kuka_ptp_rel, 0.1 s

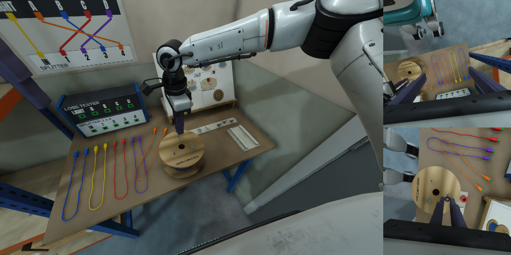R joints 115 17 -118 86 -64 73 -37, 490 -71 157, 1 0 -100, 99 12 1, 17. L joints 153 41 -120 95 -45 102 -133, 380 231 404, 0 0 -100, 0 100 0, 128. Torso joints 368. Base. Camera 147 -22 518, 67 -19 -72, -28 -96 0

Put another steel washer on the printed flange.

R: PTP_REL {A1 -0.97, A2 -0.29, A3 -0.39, A4 -0.02, A5 -0.72, A6 -0.92, A7 0.32}
R: GRIP(13.3)
